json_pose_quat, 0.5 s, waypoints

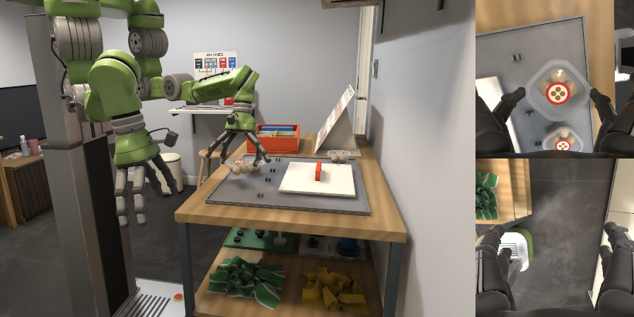R 417 -488 138, 18 1 -98, 3 -100 0, 126, tips 18 -74 147, 18 74 147, -18 74 147, -18 -74 147. L 487 -62 103, -5 -26 -97, -98 19 0, 126, tips 19 98 131, 18 -104 128, -18 -49 146, -18 60 148. Base. Camera 747 -1057 412, -24 93 -28, 97 25 -3
{"right": {"position": [0.417, -0.488, 0.138], "rotation": [0.001, -0.996, -0.017, -0.089], "gripper": 0.126, "thumb": [0.018, -0.074, 0.147], "index": [0.018, 0.074, 0.147], "middle": [-0.018, 0.074, 0.147], "ring": [-0.018, -0.074, 0.147]}, "left": {"position": [0.487, -0.062, 0.103], "rotation": [0.100, 0.630, -0.765, 0.085], "gripper": 0.126, "thumb": [0.019, 0.098, 0.131], "index": [0.018, -0.104, 0.128], "middle": [-0.018, -0.049, 0.146], "ring": [-0.018, 0.060, 0.148]}, "base": [0.000, 0.000, 0.000]}

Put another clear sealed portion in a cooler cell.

{"right": {"position": [0.417, -0.487, 0.138], "rotation": [0.000, -0.996, -0.017, -0.089]}, "left": {"position": [0.535, 0.049, 0.138], "rotation": [0.103, 0.593, -0.795, 0.077], "index": [0.018, -0.103, 0.128], "middle": [-0.018, -0.033, 0.145], "ring": [-0.018, 0.042, 0.150]}}
